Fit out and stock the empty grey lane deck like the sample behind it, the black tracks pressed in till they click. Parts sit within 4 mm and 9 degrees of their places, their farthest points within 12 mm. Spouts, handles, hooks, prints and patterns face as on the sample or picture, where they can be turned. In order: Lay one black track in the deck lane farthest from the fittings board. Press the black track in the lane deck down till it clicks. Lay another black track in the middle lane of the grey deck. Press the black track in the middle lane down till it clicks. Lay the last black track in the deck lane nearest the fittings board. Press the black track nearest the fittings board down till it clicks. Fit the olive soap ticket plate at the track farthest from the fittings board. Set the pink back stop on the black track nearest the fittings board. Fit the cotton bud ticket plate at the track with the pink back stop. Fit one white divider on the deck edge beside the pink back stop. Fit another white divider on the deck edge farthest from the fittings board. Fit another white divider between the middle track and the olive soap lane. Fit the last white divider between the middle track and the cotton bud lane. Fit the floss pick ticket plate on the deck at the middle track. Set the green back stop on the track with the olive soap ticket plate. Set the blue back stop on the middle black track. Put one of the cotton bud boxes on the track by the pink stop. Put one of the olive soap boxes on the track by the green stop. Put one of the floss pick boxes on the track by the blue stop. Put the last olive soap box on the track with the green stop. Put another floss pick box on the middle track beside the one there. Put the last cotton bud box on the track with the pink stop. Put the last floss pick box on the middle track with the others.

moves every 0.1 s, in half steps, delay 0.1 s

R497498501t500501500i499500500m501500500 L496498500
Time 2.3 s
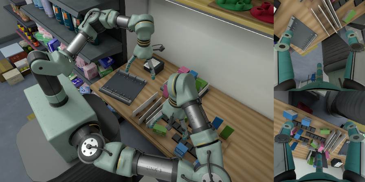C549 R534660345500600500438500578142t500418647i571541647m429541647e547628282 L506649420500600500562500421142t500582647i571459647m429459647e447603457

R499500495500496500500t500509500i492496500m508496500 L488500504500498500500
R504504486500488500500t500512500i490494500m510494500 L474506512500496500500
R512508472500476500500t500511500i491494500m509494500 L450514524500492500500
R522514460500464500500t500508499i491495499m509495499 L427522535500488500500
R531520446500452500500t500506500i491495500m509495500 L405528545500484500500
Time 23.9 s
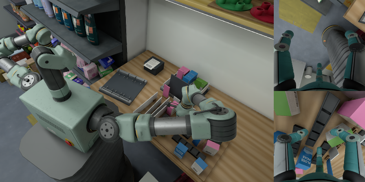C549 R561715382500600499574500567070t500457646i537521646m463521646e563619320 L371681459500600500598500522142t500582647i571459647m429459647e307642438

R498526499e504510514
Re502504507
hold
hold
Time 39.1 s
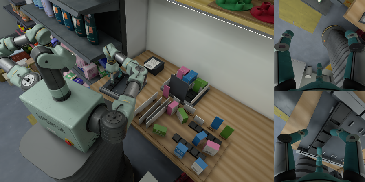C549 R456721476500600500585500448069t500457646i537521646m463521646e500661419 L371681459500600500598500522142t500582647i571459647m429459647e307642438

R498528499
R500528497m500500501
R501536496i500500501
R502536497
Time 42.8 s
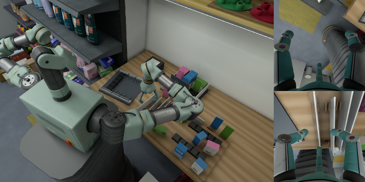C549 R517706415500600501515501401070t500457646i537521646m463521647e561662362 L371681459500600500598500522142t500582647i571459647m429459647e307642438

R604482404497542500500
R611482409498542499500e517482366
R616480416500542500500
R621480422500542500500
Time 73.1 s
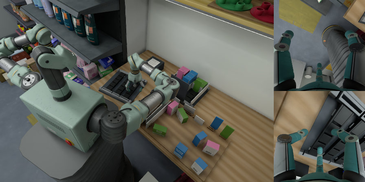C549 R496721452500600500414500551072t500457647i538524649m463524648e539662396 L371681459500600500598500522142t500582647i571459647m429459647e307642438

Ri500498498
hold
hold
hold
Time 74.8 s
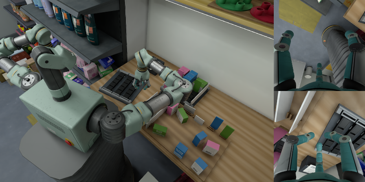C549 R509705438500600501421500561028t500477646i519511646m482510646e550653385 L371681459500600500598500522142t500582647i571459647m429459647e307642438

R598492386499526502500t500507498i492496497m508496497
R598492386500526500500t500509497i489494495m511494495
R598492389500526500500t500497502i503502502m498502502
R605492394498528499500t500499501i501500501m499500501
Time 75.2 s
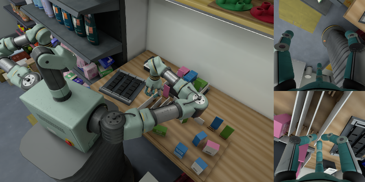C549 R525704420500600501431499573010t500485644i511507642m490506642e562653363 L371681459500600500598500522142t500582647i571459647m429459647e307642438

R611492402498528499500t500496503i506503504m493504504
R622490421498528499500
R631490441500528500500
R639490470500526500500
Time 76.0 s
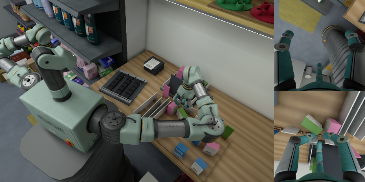C549 R568702403499600500457499590024t500480647i517510647m483510647e568649332 L372681459500600500598500522142t500582647i571459647m429459647e307642438

R589540517500514497500
R552552508
R525546504
R507530501
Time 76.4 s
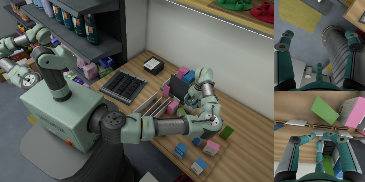C549 R582708406500600500464500593024t500480647i517510647m483510647e568651337 L372681459500600500598500522142t500582647i571459647m429459647e307642438

hold
hold
hold
hold
hold
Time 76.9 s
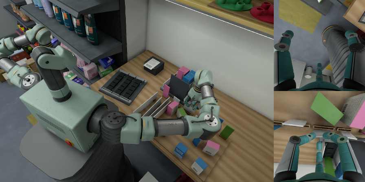C549 R583711406500600500464500593024t500480647i517510647m483510647e567653337 L371681459500600500598500522142t500582647i571459647m429459647e307642438

hold
hold
R497496498
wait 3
R500512500
R500526503
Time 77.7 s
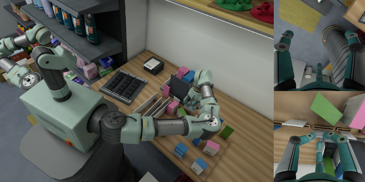C549 R583711406500600500464500593024t500480647i517510647m483510647e567653337 L371681459500600500598500522142t500582647i571459647m429459647e307642438

R500538503
R500536500
R498524499
hold
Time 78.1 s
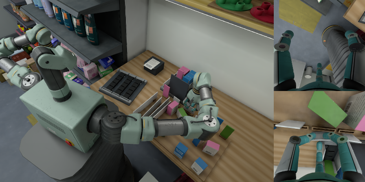C549 R583717407500600500464500593024t500480647i517510647m483510647e567655338 L372681459500600500598500522142t500582647i571459647m429459647e307642438

R498502499502500501500
hold
hold
R500496497
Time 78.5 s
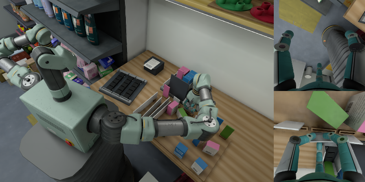C549 R583718407500600500464499593024t500480647i517510647m483510647e567656338 L371681459500600500598500522142t500582647i571459647m429459647e307642438

hold
hold
R500496497
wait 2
Rt500506500i496498500m504497500
hold
Rt500506500i495497500m505497500
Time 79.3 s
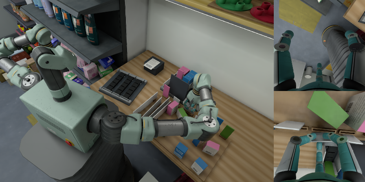C549 R583718407500600500464499593019t500483647i516509647m484509647e567656338 L371681459500600500598500522142t500582647i571459647m429459647e307642438

Rt500506500i495497500m505498500
Rt500506500i495497500m505498500
Rt500506500i495497500m505497500
Rt500501499i495497499m501499499
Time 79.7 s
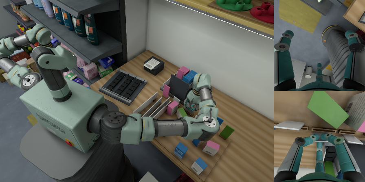C549 R583717407500600500464499593007t500490647i510506647m489507647e567656338 L371681459500600500598500522142t500582647i571459647m429459647e307642438

Ri494497499
Rt500503499i498499499m504497498
R500498497t500508497i495498497m510494496
Rt500512495i490495493m515492492
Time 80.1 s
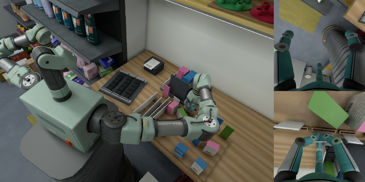C549 R583717407500600500464499593004t500491647i508504647m489506647e567656338 L372681459500600500598500522142t500582647i571459647m429459647e307642438

Rt500513493i487493491m517490490
R500488497t500511494
R498474499i487493492
R498448499m515490490
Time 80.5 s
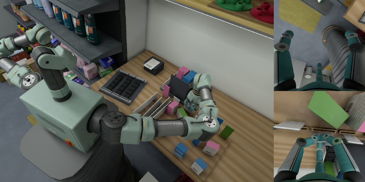C549 R583717407500600500464499593001t500493646i507503646m491506647e567656338 L372681459500600500598500522142t500582647i571459647m429459647e307642438

R498424499
R492400497500496500500
R484382498500492500500
R458384495500476500500
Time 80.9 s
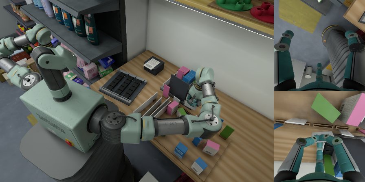C549 R583705407500600501463499593001t500493646i507503646m491506647e567651337 L372681459500600500598500522142t500582647i571459647m429459647e307642438

R427404493500458500500
R393438489498438499500
R372472490498424499500
R364498497497416500500
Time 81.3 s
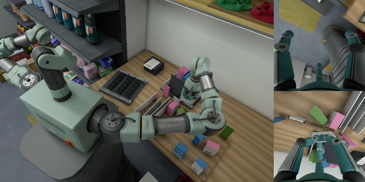C549 R570690406501600501441500581001t500493646i507503646m491506647e568643336 L371681459500600500598500522142t500582647i571459647m429459647e307642438

R363512506499414502500
R363516519499412502500e496498550
R365516531500410503500
R367514542499410502500
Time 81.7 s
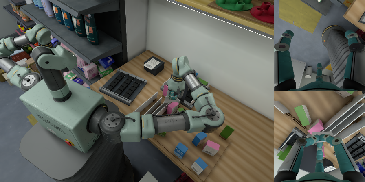C549 R548692407501600500410501543001t500493646i507503646m491506647e567643339 L371681459500600500598500522142t500582647i571459647m429459647e307642438

R371516550499410502500
R371516553500410500500
R374516556502410501500
R374514556500410503500
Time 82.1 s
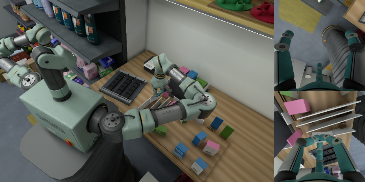C549 R526695416501600500400501492001t500493646i507503646m491506647e565642355 L371681459500600500598500522142t500582647i571459647m429459647e307642438

R374514556499410502500
R374514556500410500500
R374516556502412501500
R374516556502412501500
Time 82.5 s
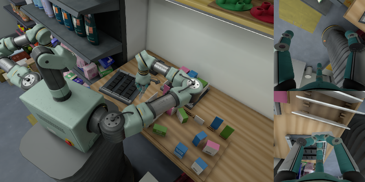C549 R505698426501600499418500443001t500493646i507503646m491506647e557642375 L371681459500600500598500522142t500582647i571459647m429459647e307642438

R374516556500412503500
R374514556500410500500
R375514554500410500500
R375514554500410500500
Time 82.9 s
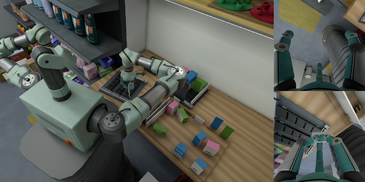C549 R484701436501600499456500410001t500493646i507503646m491506647e544641394 L371681459500600500598500522142t500582647i571459647m429459647e307642438

R375514554500410503500
R377514555500410503500
R377514555500412503500
R386518550502418501500
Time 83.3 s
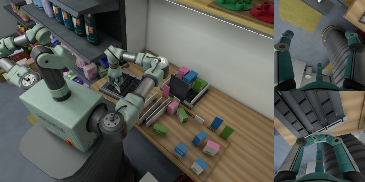C549 R463703445501600499507499400001t500493646i507503646m491506647e526639409 L371681459500600500598500522142t500582647i571459647m429459647e307642438

R402524542502430501500
R428528530502448501500
R459532516502468501500
R482526506
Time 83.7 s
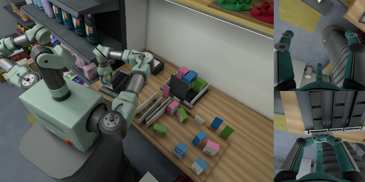C549 R447708453501600499544499410001t500493646i507503646m491506647e509639417 L371681459500600500598500522142t500582647i571459647m429459647e307642438

R496516499
hold
hold
hold
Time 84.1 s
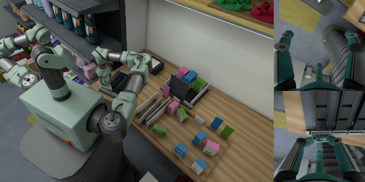C549 R446711453500600500548499412001t500493646i507503646m491506647e506642418 L371681459500600500598500522142t500582647i571459647m429459647e307642439

R500500497499502502500
R498502496495504503500
R498504496493508505500
R497504495493508505500
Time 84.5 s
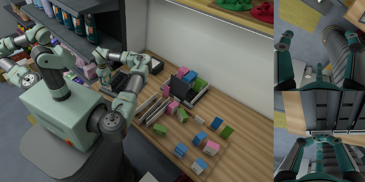C549 R445711453499600498547499412001t500493646i507503646m491506647e506642418 L371681459500600500598500522142t500582647i571459647m429459647e307642438

R498506496496506505500
R498508496
R500512497
R500512497t499510495m516490490
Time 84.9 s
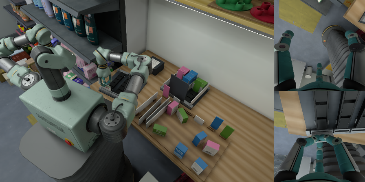C549 R445713453497600496544497410001t500493646i507503646m491506647e506644418 L371681459500600500598500522142t500582647i571459647m429459647e307642439

hold
R501504498
hold
hold
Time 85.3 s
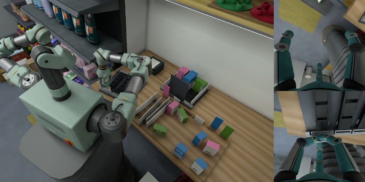C549 R445715453497600496544497410001t500493647i507503646m491506647e506646419 L371681459500600500598500522142t500582647i571459647m429459647e307642438

R501498496
hold
R501500496
R500506497
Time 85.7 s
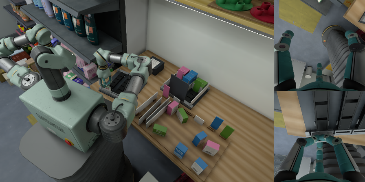C549 R445715453497600496544498410001t500493647i507503646m491506647e506646419 L371681459500600500598500522142t500582647i571459647m429459647e307642438

R500512497
R500514497
R501512496
hold
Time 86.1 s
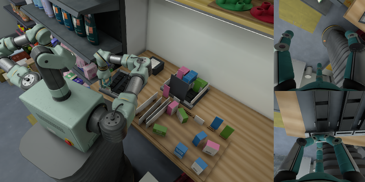C549 R445717453497600496544498410001t500493647i507503646m491506647e506647419 L371681459500600500598500522142t500582647i571459647m429459647e307642438

hold
hold
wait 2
R501498498
hold
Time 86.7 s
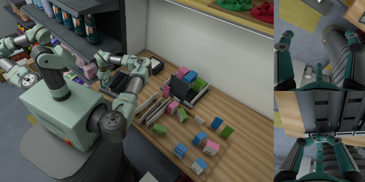C549 R445718453497600496544498410001t500493647i507503646m491506647e506648419 L371681459500600500598500522142t500582647i571459647m429459647e307642439

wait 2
Rt500507496i490495494m512492492
Rt500502499i497498498m504497498
Rt500499500i501500500m499500500
Rt500498500i502501500m498501500
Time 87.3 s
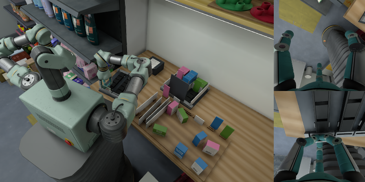C549 R445718453497600496544498410003t500493647i507503646m490507647e506648419 L371681459500600500598500522142t500582647i571459647m429459647e307642439

Rt500497500i503502500m498501500
Rt500496500i503502500m497502500
Rt500488499i508506500m492504499
Rt500490499m494503499
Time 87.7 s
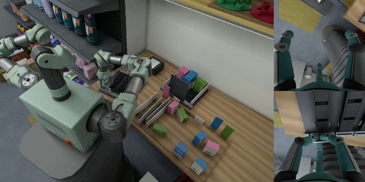C549 R445718453497600496544498410010t500488647i511505646m487509647e506648419 L371681459500600500598500522142t500582647i571459647m429459647e307642439

Rt500494500m497501500
Ri503502501m499500500
R502494497
R502482497
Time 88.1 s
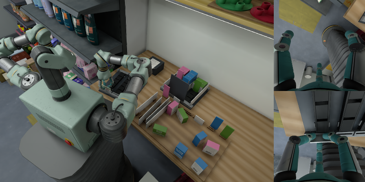C549 R445718453497600496544498410024t500480647i517510646m482511647e506648419 L371681459500600500598500522142t500582647i571459647m429459647e307642438

R505464497
R519444495
R540432491501502498500
R575440486502504497500e562464473
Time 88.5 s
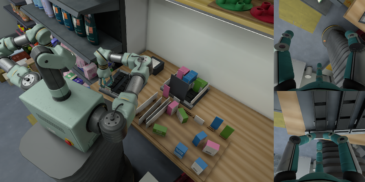C549 R446712453497600496544498410024t500480647i517510647m482510647e507645418 L371681459500600500598500522142t500582647i571459647m429459647e307642438

R606454479502506497500
R627466478505506497500
R635472477505506497500
R637474476507506495500
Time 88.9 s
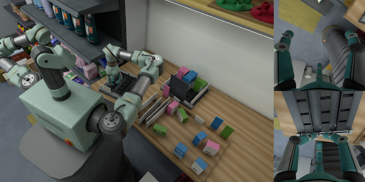C549 R463705450498600498541499409024t500480647i517510647m482510647e520639412 L371681459500600500598500522142t500582647i571459647m429459647e307642439

R637474476504506495500
R635474475504506495500
R635474477504506495500
R635474477505506494500
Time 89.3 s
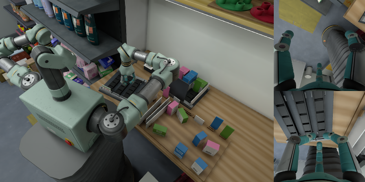C549 R486701447501600501538501407024t500480647i517510647m482510647e536634401 L371681459500600500598500522142t500582647i571459647m429459647e307642438

R635474477505506494500
R637474476507506495500
R637474476505506497500
R637474476505506497500
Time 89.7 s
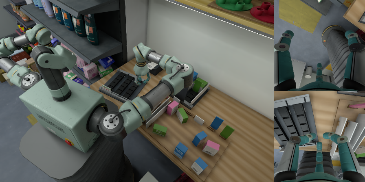C549 R509697444504600504535503406024t500480647i517510647m482510647e548631387 L371681459500600500598500522142t500582647i571459647m429459647e307642438

R635474477504506495500
R634474476505506494500
R630478478505506494500
R616484480
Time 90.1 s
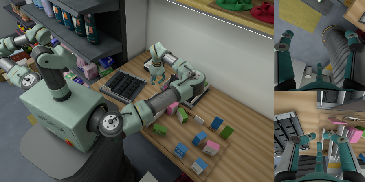C549 R531693440506600507531504405024t500480647i517510647m482510647e556628374 L371681459500600500598500522142t500582647i571459647m429459647e307642438

R598496483504504495500
R566510488
R537522491
hold
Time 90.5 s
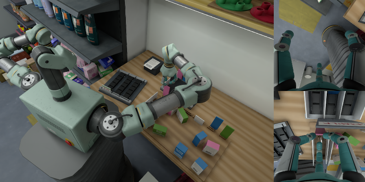C549 R547693438508599509529506405024t500480647i517510647m482510647e560628365 L371681459500600500598500522142t500582647i571459647m429459647e307642438

R504512495
R500502497
hold
hold
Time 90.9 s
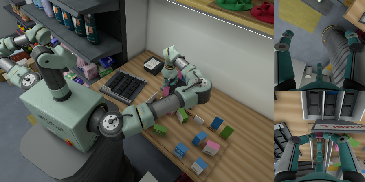C549 R548695438509599509529506405024t500480647i517510647m482510647e560630364 L371681459500600500598500522142t500582647i571459647m429459647e307642438

R497506500502502501500
R496516502
R496528502
R500532500
R500530497
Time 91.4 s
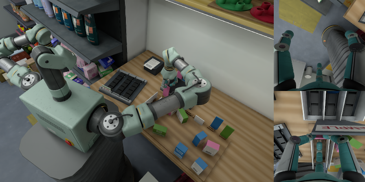C549 R547698438508599509528506404024t500480647i517510647m482510647e560631365 L371681459500600500598500522142t500582647i571459647m429459647e307642438

R500524497
R500514497
hold
hold
